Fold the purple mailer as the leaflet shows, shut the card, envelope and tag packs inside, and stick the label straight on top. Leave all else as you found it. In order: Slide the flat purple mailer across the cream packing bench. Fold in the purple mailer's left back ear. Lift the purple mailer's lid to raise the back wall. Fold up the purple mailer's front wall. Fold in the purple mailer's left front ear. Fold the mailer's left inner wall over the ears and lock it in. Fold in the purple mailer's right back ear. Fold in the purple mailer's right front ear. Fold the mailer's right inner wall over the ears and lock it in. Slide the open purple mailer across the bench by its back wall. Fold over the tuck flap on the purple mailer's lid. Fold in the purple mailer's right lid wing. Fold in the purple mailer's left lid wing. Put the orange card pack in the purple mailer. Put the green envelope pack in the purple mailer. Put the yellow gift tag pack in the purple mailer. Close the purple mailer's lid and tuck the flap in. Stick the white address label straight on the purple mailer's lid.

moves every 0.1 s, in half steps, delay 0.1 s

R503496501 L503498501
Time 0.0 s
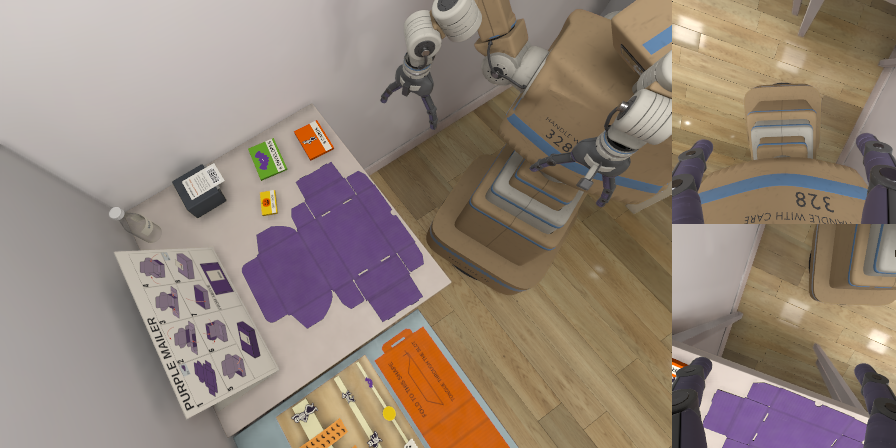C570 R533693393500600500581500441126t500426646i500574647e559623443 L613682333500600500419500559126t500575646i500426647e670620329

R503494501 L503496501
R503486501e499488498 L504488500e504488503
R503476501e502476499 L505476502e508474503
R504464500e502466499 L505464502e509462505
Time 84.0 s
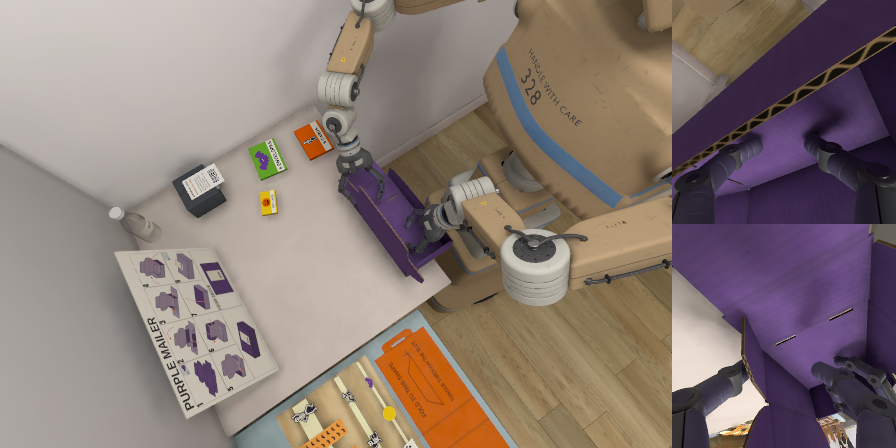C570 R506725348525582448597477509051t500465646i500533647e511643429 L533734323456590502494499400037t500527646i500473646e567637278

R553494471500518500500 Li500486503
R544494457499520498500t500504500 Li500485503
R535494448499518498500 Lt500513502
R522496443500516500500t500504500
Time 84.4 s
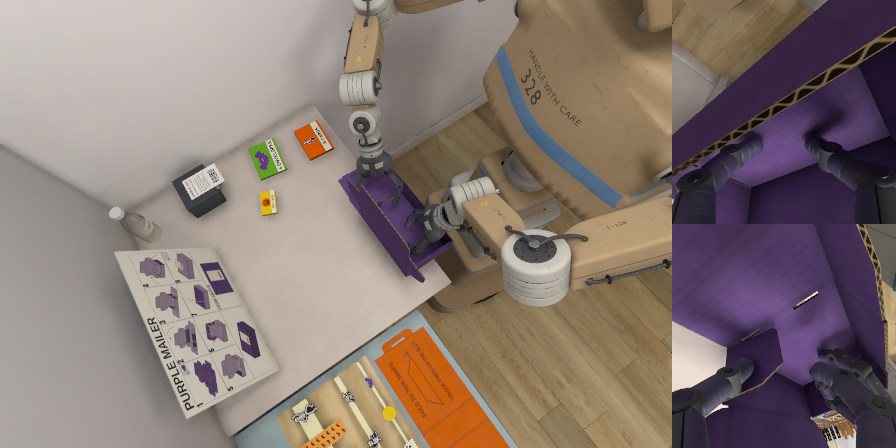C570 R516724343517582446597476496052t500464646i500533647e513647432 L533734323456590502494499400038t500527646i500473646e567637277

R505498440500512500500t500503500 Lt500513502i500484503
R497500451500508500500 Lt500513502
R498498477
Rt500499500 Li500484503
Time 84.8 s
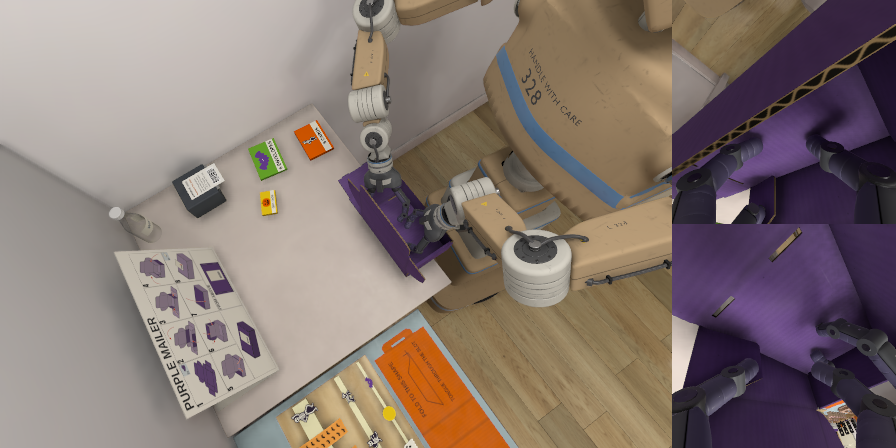C570 R518724332513582444596476487048t500469646i500533647e513649422 L533734323456590502494499400039t500529646i500473646e567637277

hold
R500498500t500498500
R501498515500496500500t500498500 Lt500511501
R501498544500492500500t500497500 Li500483503
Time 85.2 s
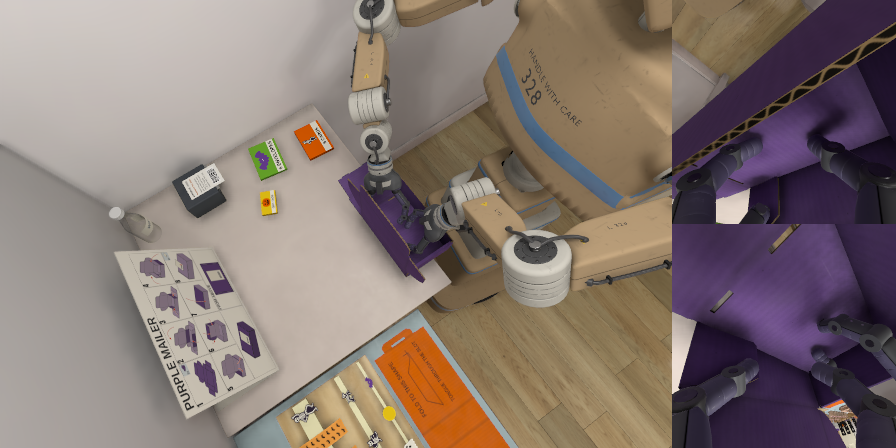C570 R518724331513582444596476486048t500469646i500533647e513649422 L533734323456590502494499400041t500530646i500473646e567637277

R498496565501486502500 Lt500510501
R490492569499482503500t500498500 Lt500507501
R490484564500480504500 Lt500505501
R502474561500482509500
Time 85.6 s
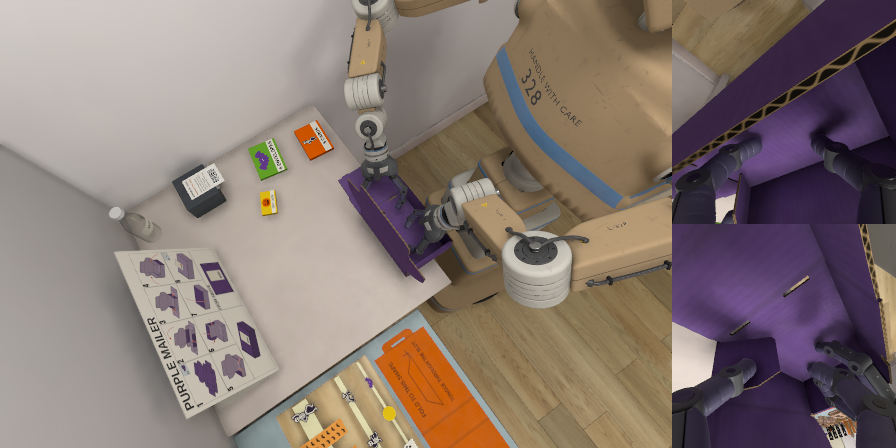C570 R517723343516582445597477495050t500466646i500533647e513647432 L533734323456590502494500400044t500533646i500472646e567637277

R517466560500482513500t500501500 Lt500503501
R531468561500480518500e505468562
R535484556499478521500 Lt500502501
R533506551498478525500 Lt500501501
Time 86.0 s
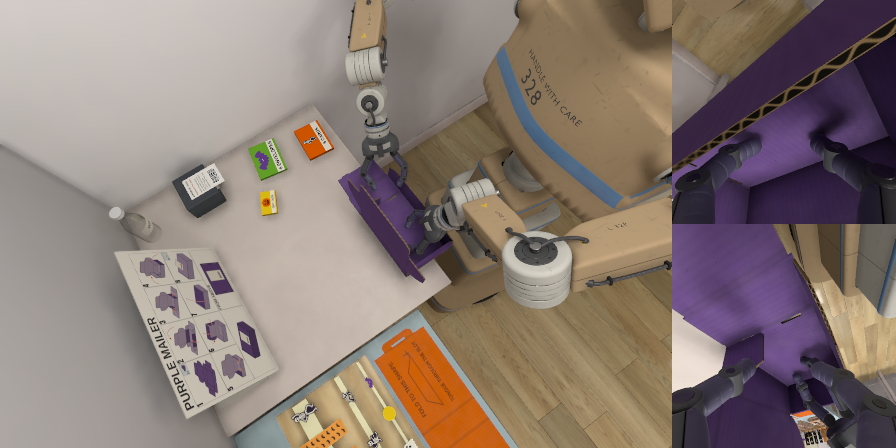C570 R520718356516583447599487508050t500466646i500533647e513642444 L533734322456590502494500400044t500532646i500472646e568637277

R523526540498478525500
R507540525498480523500 Lt500500501
R485540511498484519500
R468526497499492512500
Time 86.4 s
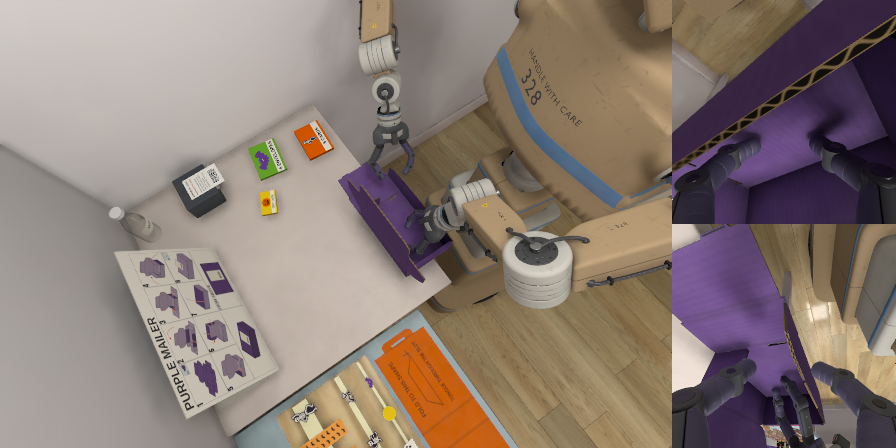C570 R524723364509585448597504524050t500467646i500533647e516643452 L533734322456590502494500400044t500531647i500471646e568637277

R463510478500496504500 Lt500499500
R464498462 Li500486503
R476494449501500502500
R491494443504500503500 Lt500498500
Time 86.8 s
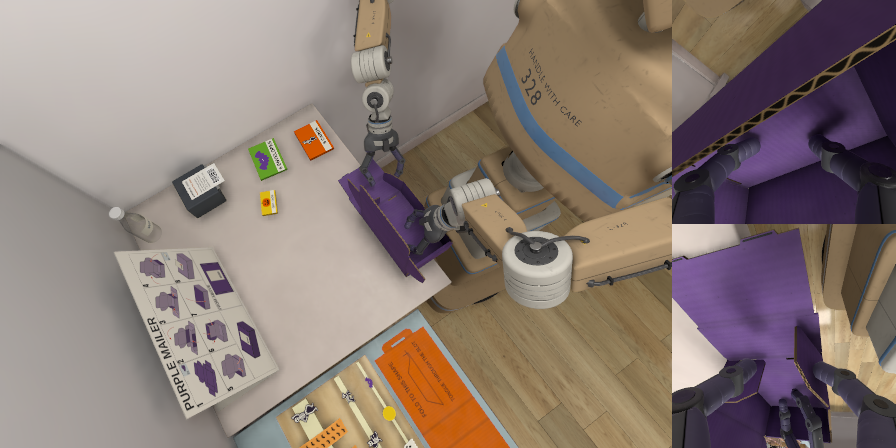C570 R516726361507585448595509528051t500467646i500534647e515645448 L533734322456590502494500400044t500531647i500471647e568637277

R506494438508500503500i500497500 Li500487503
R520494440512502503500 Lt500497500
R537494447514502502500i500498500
R549494459516502501500
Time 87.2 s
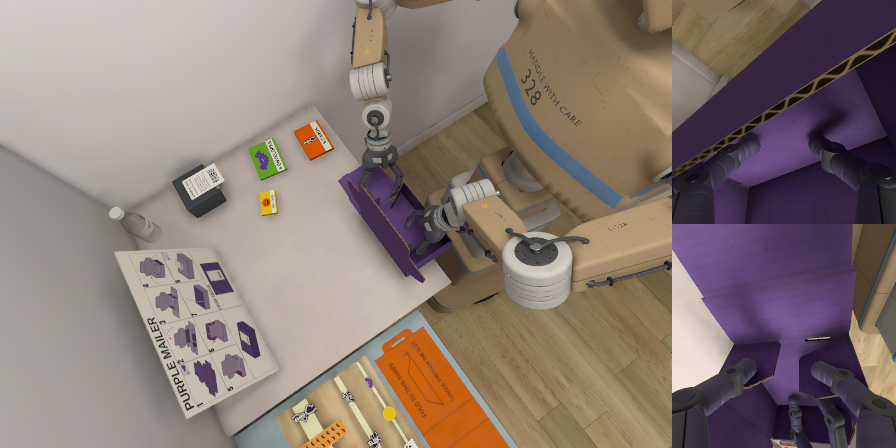C570 R516726349506588452595509529048t500467646i500532647e512645434 L533734322456590502494500400044t500531646i500471647e568637277

R545496472512500503500 Lt500497499i500488503
R525498488i500502500 Lt500496499
Rt500499500i500505500 Li500489503
Ri500507500
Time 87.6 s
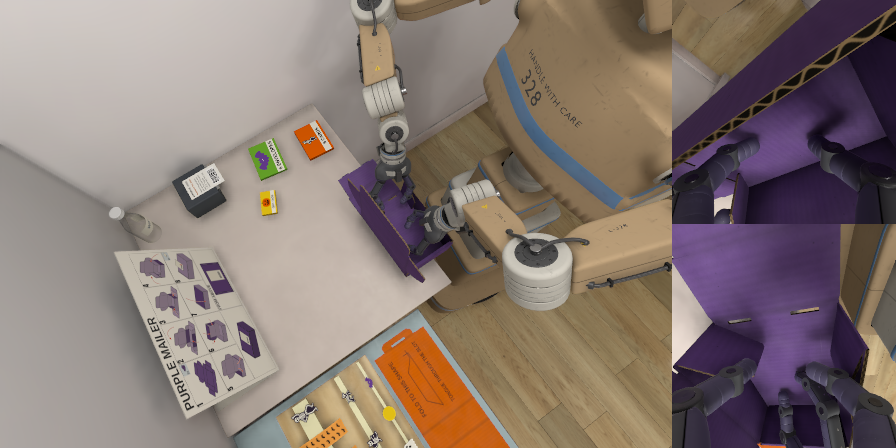C570 R523725343505591459595508530044t500467646i500527646e512644423 L533734322456590503494500400043t500530646i500470647e568637276

Ri500509501 Li500490503
R493500512497502499500i500510501e498496519
R471500531488502497500i500511501e500500557 Lt500496500
R461502554481502498500i500509500 Li500491503
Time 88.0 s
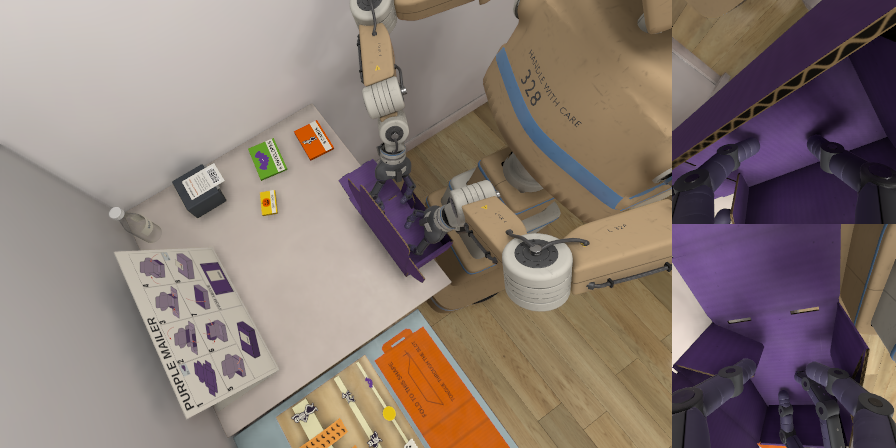C570 R522725344505591459595508529047t500466646i500530646e511644424 L533734322456590503494501400043t500529646i500470647e568637276

R472502568482504500500i500506500
R499500573488510503500t500499500i500505500 Li500492503
R531498567496518506500
R552500559502526510500t500498500i500499500
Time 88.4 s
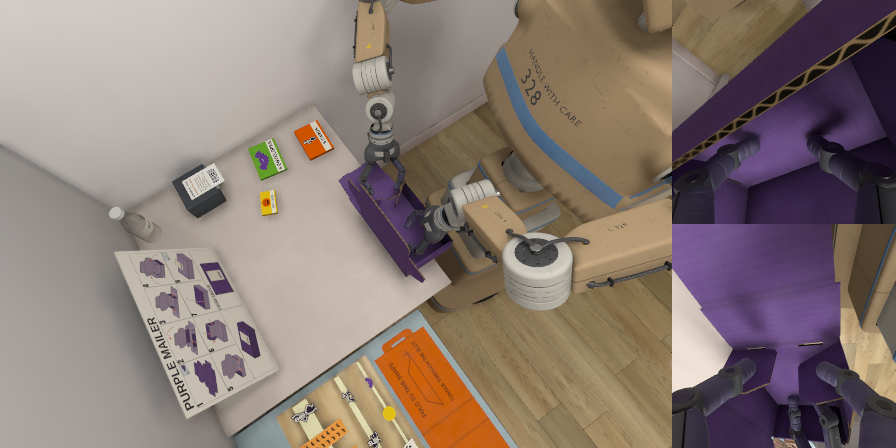C570 R517726356503586449596511525056t500466646i500538647e514645443 L533734322456590503494500400042t500529646i500471647e568637276

R562504548504532509500t500498500i500497500 Li500492503
R562508537502536508500t500497500i500498500
R552514526496538506500
R542520518493538503500t500497500i500501500e527548516
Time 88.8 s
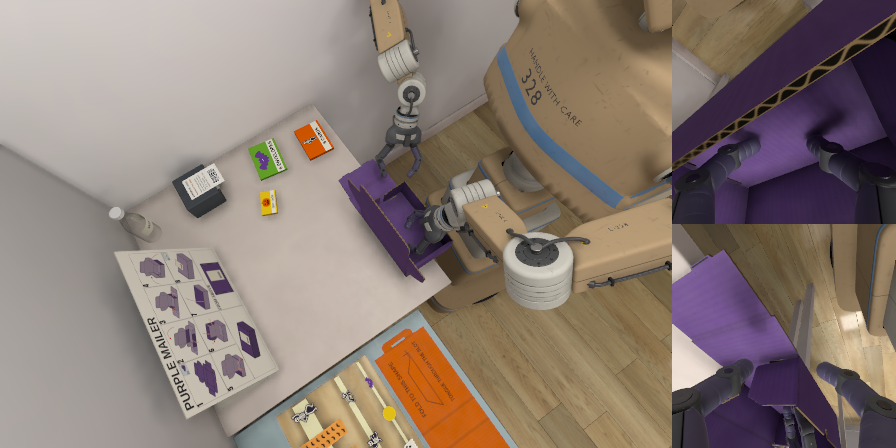C570 R528727367487586451599517503057t500464646i500538647e518649452 L533734322456590503494500400042t500529646i500471647e568637276

R532526512490538502500e538556524 Li500493503
R524528509487536501500t500497500i500503500
R514526507485536501500i500502500e578578543
R504526509483536501500t500498500i500503500e587580534
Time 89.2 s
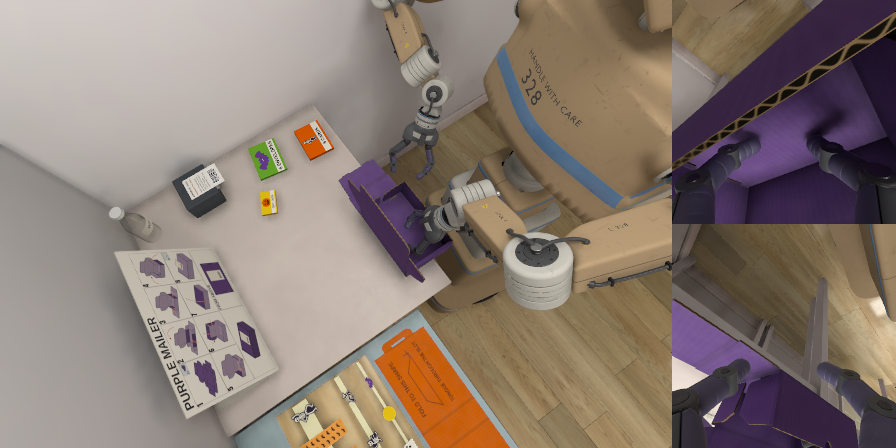C570 R535732370473583451595517476061t500461646i500538647e526661457 L533734322456590503494500400042t500529646i500471647e568637276

R494528511481536502500 Lt500496499i500493503
R488526512478534506500t500498500i500503500 Li500493503
R485524511477534507500i500502500 Li500493503
R482520513477532507500t500497500i500502500 Lt500498500
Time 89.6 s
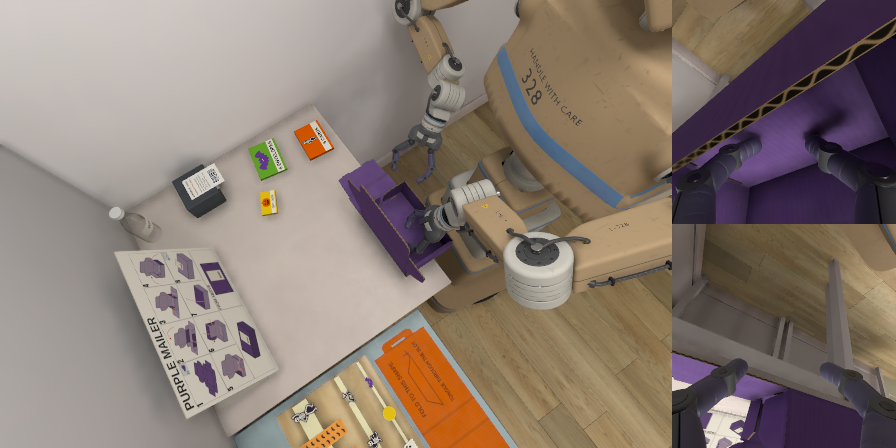C570 R535738372461577450586512451066t500459646i500541647e541675461 L533734323456590503494501400038t500527646i500472647e568637276

R480518514475530507500t500498500 Lt500499500
R479518516475530507500t500498500i500502500 Lt500500501
R476514520475530507500 Lt500501501
R473512524475530507500t500498500i500502500
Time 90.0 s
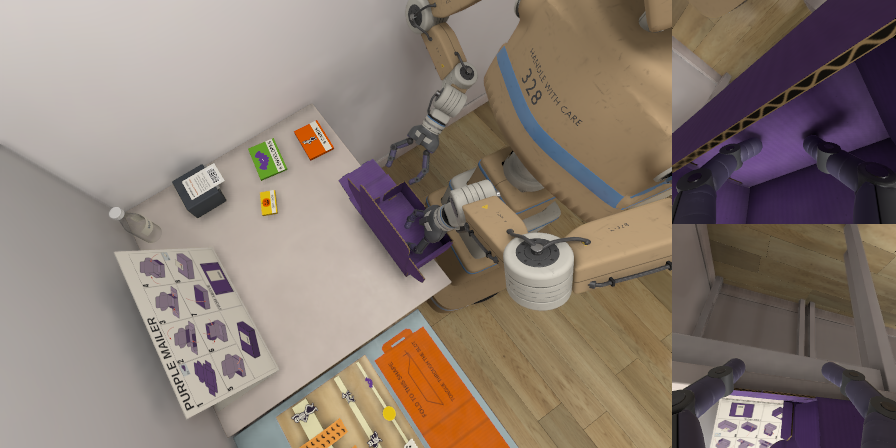C570 R531742376447566448572504431070t500456646i500543647e550681462 L533734323456590504494501400037t500526646i500472647e568637276

R474510525475530507500 Lt500502500
R473508524477526507500i500502500 Lt500503500
R470506516481520507500
R466504503487514506500 Lt500503501
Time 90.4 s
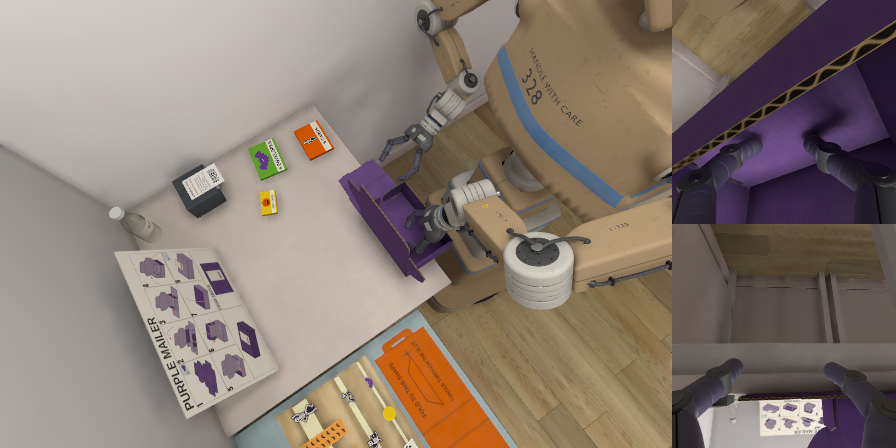C570 R525745381433554449557493418073t500455646i500544647e556684462 L533734323456590503494501400037t500526646i500473647e568637276

R464502488495508503500 Lt500503501i500491502
R466494480 Li500490502
R469482481e476494491 Lt500504501
R481470489500498500500t500503500i500496500e476488500
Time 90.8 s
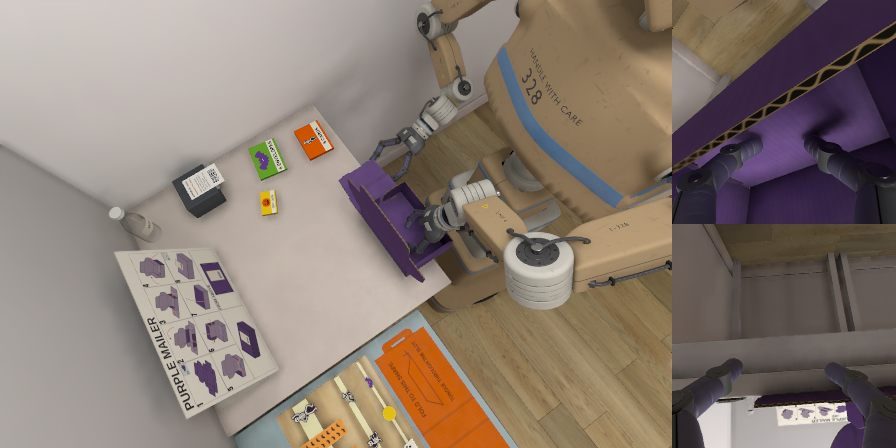C570 R517745380429550451551490415074t500454646i500545647e555685459 L533734323456590503494501400037t500526645i500473646e568637276

R491460495t500507500i500491500 Lt500505502
R496452495498496496500t500513499i500481498 Lt500506502
R499450487496492491500t500521497i500470494 Li500490503
R500452480492488484500t500499500i500501500 Lt500507502
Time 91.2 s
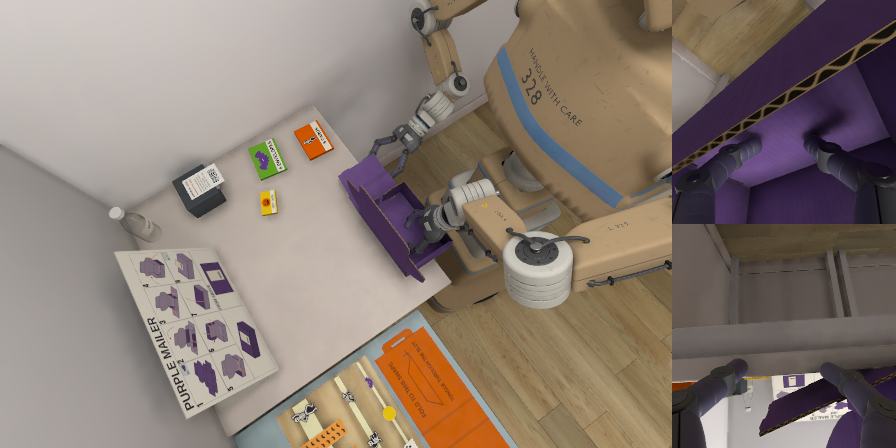C570 R515738378430551450553489416060t500461646i500538647e551682461 L533734323456590503494500400038t500526646i500472646e568637277

R502458472492486477500t500493501i500512502
R507462463491486471500t500491501i500519503 Lt500507501
R510468456490490469500i500513501 Lt500508501
R514474454491492471500t500502500i500507500 Li500489503
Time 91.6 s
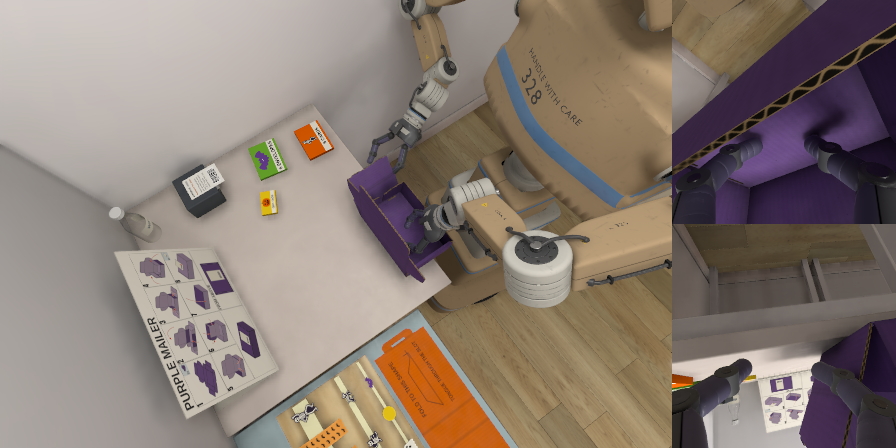C570 R515730373443557441558477422056t500462646i500535647e543673466 L533734323456590502495500400038t500527646i500473646e568637277

R515478453494494472500i500504500
R513486463497496479500i500502500 Lt500507502
R509492481i500501500 Li500488503
hold
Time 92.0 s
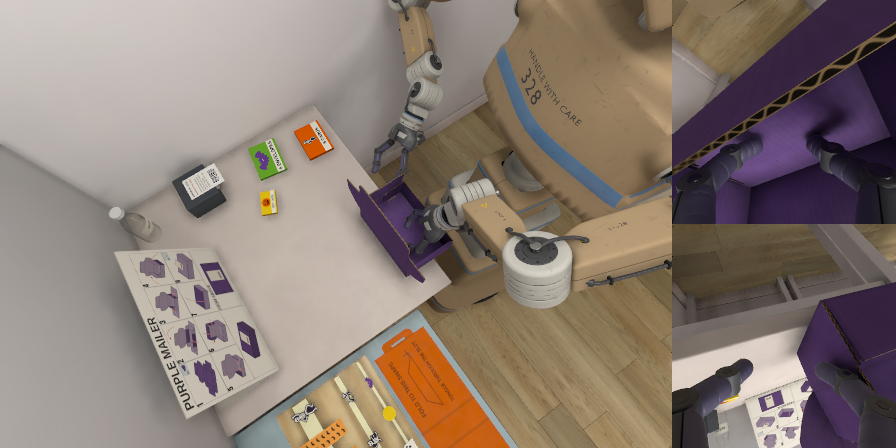C570 R517727365456563436555463425054t500464646i500535647e536667464 L533734323456590503494500400039t500529646i500473646e568637277

Li500487503
Ri500508501
R504490489497504495500t500502500i500507501 Lt500506501
R501474484491514485500i500508501e485490492 Li500486503
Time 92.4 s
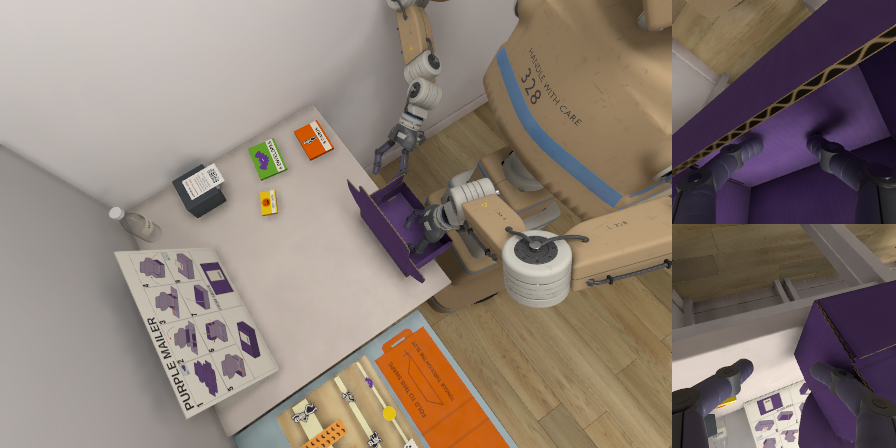C570 R518726364457564436555462425051t500464646i500532647e535667464 L533734323456590502494500400039t500529646i500473646e568637277

R499464478485522478500t500502500i500504500 Lt500505501
R500468480484524475500i500504500
R502476481484526475500t500501500i500501499 Lt500505502i500486503
R504484480484526475500 Li500486503
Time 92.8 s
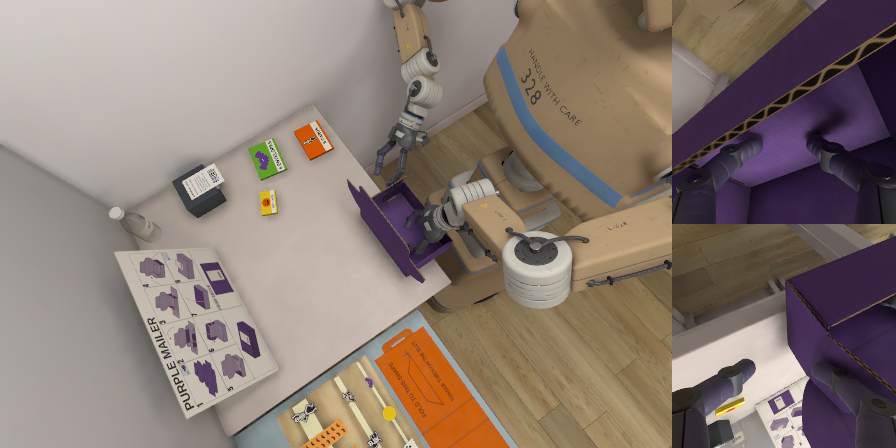C570 R517721361458564436539448424050t500466646i500533647e532665462 L533734323456590503494500400039t500528646i500473646e568637277

R507492477484524479500t500502500i500496499 Li500485503
R511498473483526482500t500506499i500491498
R514502469488526488500t500512498i500484497
R518506467497522493500t500517496i500479494
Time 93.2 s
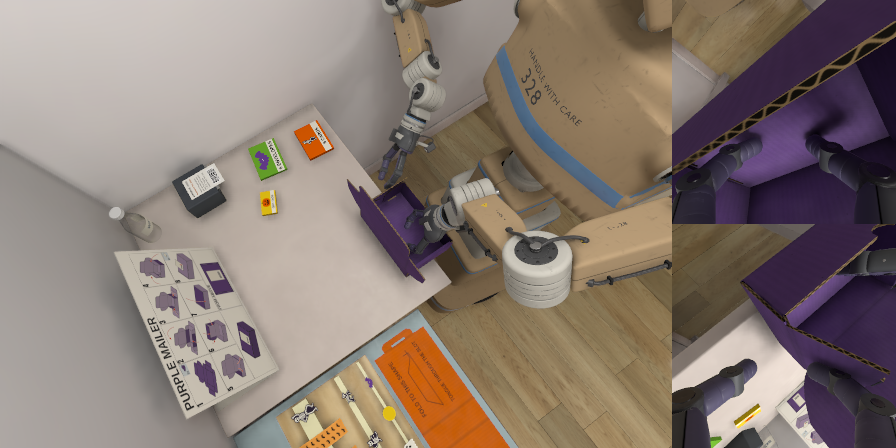C570 R518719357456563436515435426042t500468646i500527645e533668459 L533734322456590502494500400039t500528646i500473646e568637277

R519510469506512495500t500509498i500490498
R517512474514502493500t500494502i500513505
R516512477520496491500i500520507 Li500485503
R506506489517498494500i500524507e513522476
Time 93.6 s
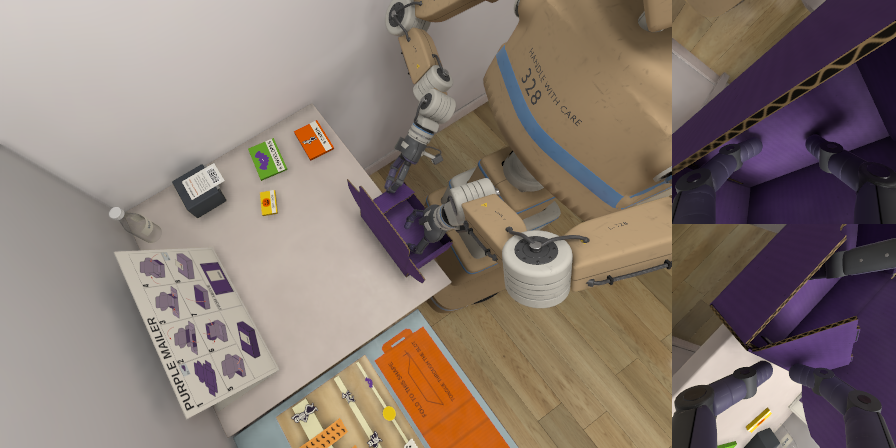C570 R520720351453566441504435424016t500480643i500513641e535675451 L533734322456590502494500400039t500528646i500473646e567637277

Rt500496501i500517504e545542492
R503504501504498500500e565550502 Lt500506501
Rt500500501i500503500e572550499 Li500485503
R502502499503500501500t500506499i500487497e574546494
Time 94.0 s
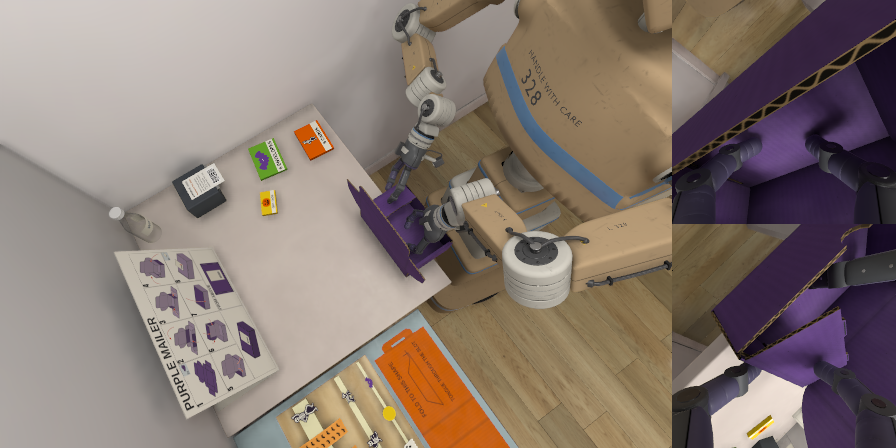C570 R521721350456571446503441420049t500471646i500537649e541682448 L533734322456590502494500400039t500528646i500472646e567637277

Rt500514496i500473492e575542489 Li500484503
Rt500521492i500461486e577538486
Rt500518494i500471490e579534480
Rt500513496i500487497e578532474
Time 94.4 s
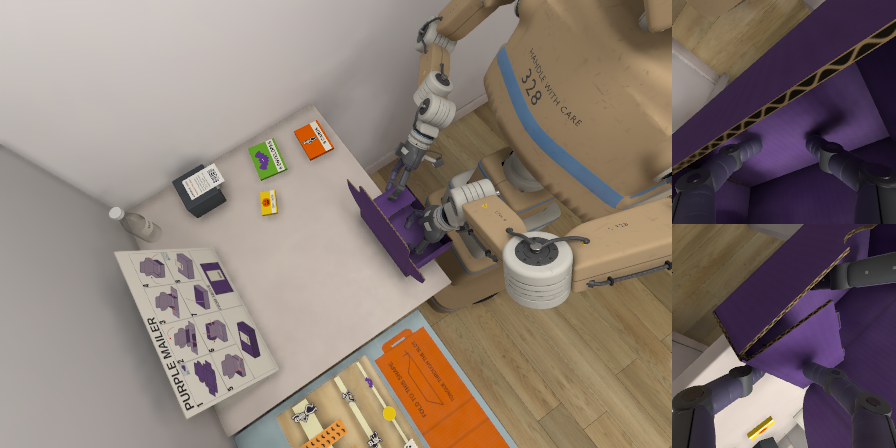C570 R521721350456572446503441419026t500477645i500519643e557691447 L533734322456590503494500400039t500528646i500472646e568637277

R500498491507498497500t500505499i500501501e581532442
R498502486519496489500t500498500i500507502
R494506483527492483500i500508502 Li500483503
R491512482532488478500t500497500i500509502
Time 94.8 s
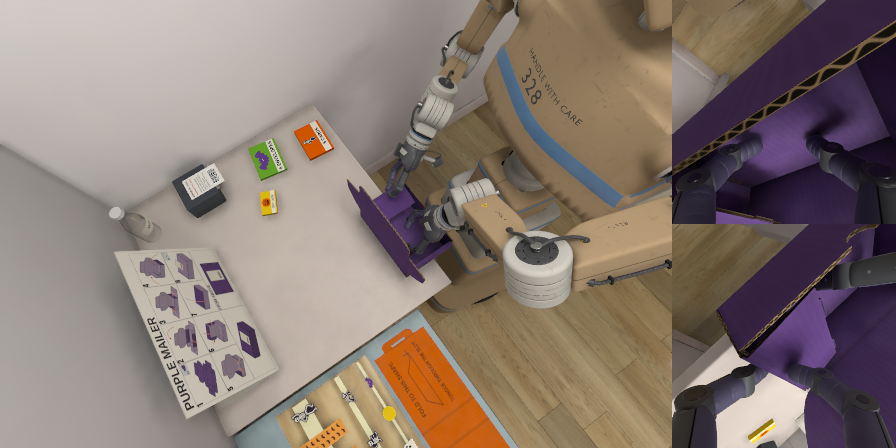C570 R521722349459576450502446416018t500477645i500512641e575698435 L533734323456590503494500400040t500529646i500473646e568637276

R497512484525488482500
R499506489514492491500e490496465
Ri500502501e485502511
Rt500503500 Li500483503
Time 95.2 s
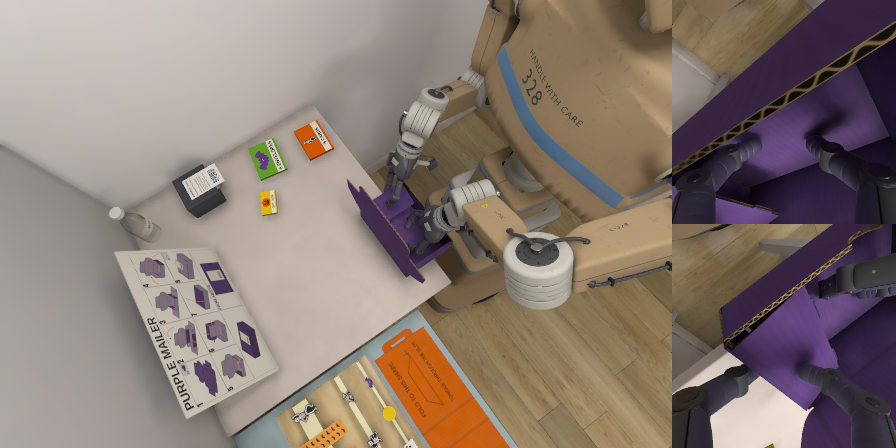C570 R520723347472587461502460409032t500472645i500520642e581697413 L533734322456590503494500400040t500528646i500472646e568637277

Re487502519 Lt500505501
R500504496505496497500i500501503
R497508495515486491500t500507499i500494501
R498510492516484488500t500508498i500490499e475492461
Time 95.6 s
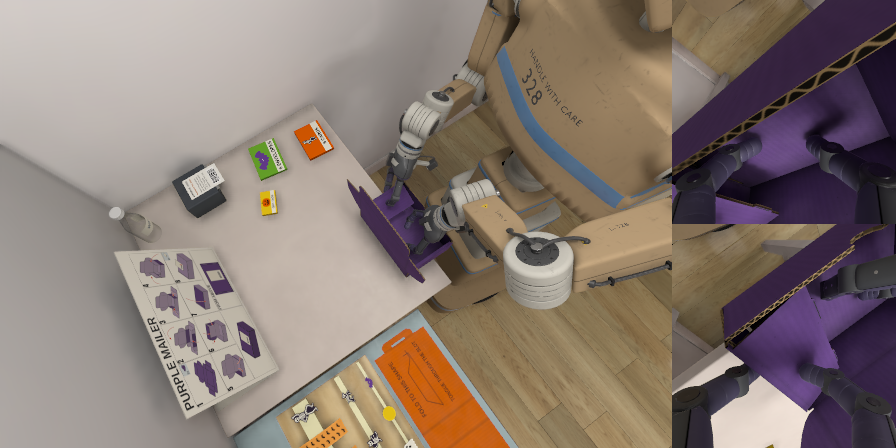C570 R519723347473588462503461408032t500473645i500522643e579697415 L533734322456590503494500400040t500528646i500472646e568637277

R499506494510490493500t500503499i500497500e474496486
R501504497504496498500i500500501e477500507
Rt500503500e483500510
R501506497507492497500i500500501
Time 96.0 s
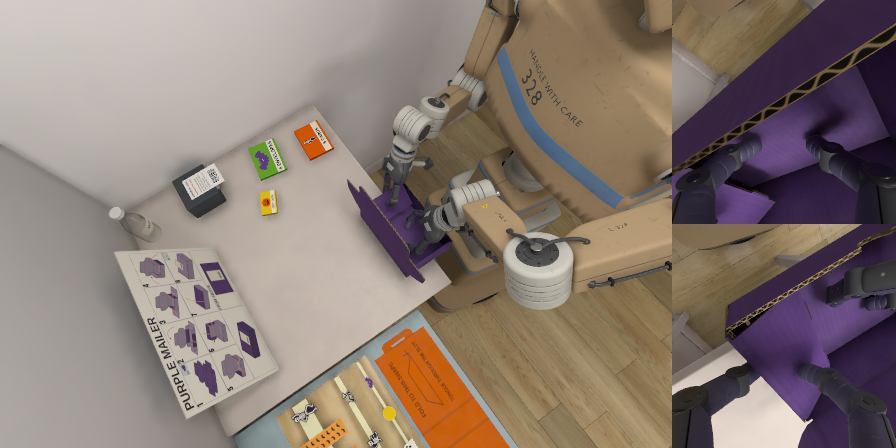C570 R519724347480592467508467406030t500473645i500520644e574697411 L533734322456590503494500400040t500528646i500472646e568637276

R499510494515482491500
R497510495516480488500e470488470 Li500482503
Ri500498500e473492490
R502504499
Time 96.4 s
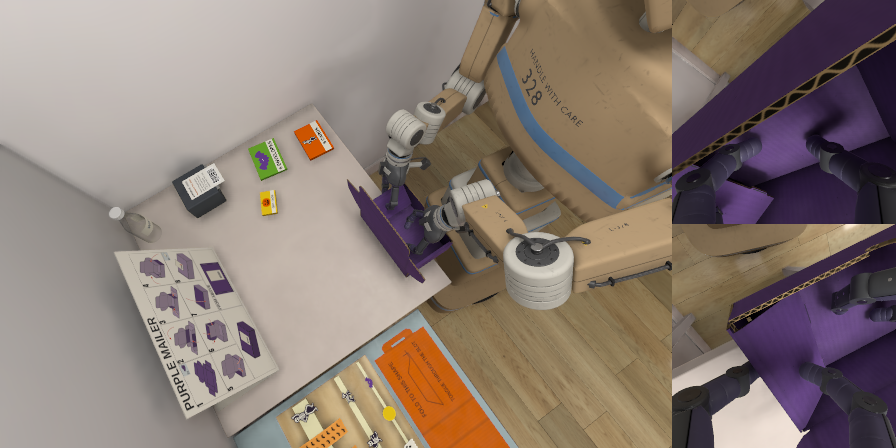C570 R519725346488595472515474405032t500473645i500521645e570695407 L533734322456590503494500400040t500528646i500472646e568637276

R502504499e482498509
R502506499505494497500 Lt500505502
R499508498515484491500
R498508496517480490500
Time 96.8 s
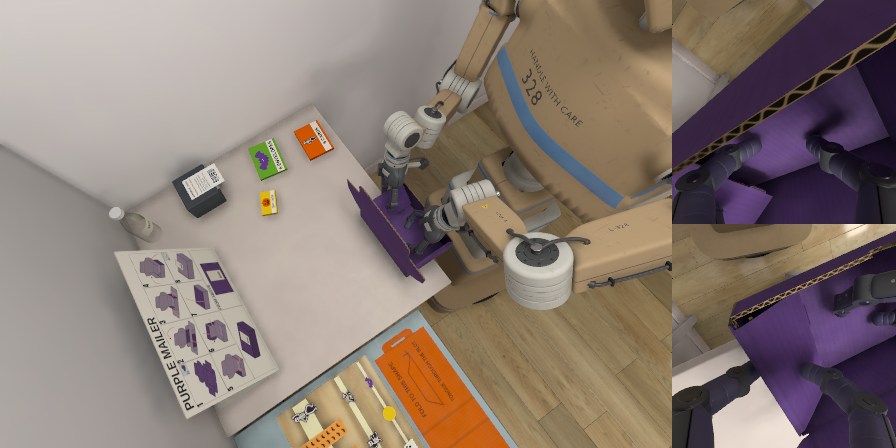C570 R519726346490596474517476405031t500474645i500522645e566694407 L533734322456590503494500400040t500528646i500472646e568637276

R499506498e474488488 Li500483503
Re477494502
Rt500505499i500495499e478494504
R500504500507494497500
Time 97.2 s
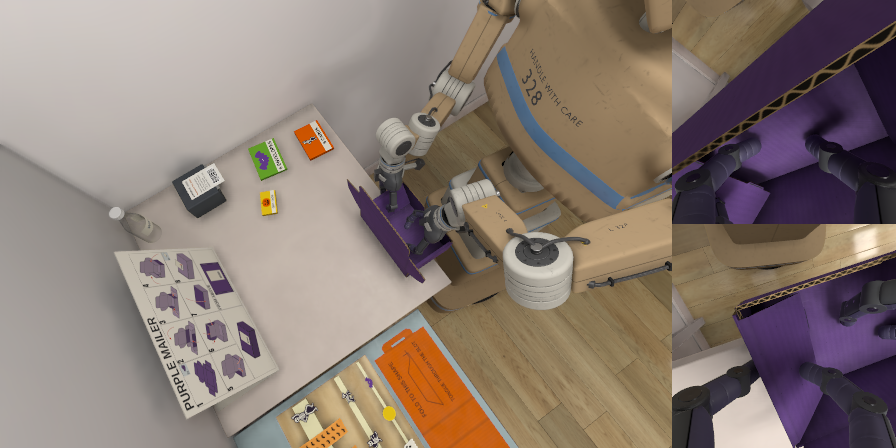C570 R518727346496598480524482405031t500474645i500522645e561692405 L533734322456590503494500400040t500528646i500471647e568637277

R497508499515482491500
R497508499517480490500 Lt500506501
Rt500504499i500495499e482488484
Rt500505499i500495499 Li500484503
